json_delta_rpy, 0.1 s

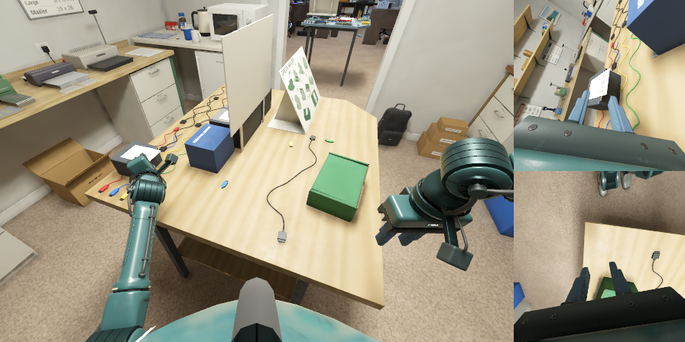R 334 -270 173, 11 0 -99, 1 100 1, 36. L 628 344 116, 86 43 -29, -13 -35 -93, 35. Base. Head 0 43. Camera 112 0 562, 73 0 -68, 0 -100 0

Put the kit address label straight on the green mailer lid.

{"left": {"position": {"x": 3.7, "y": 0.2, "z": -2.0}}}
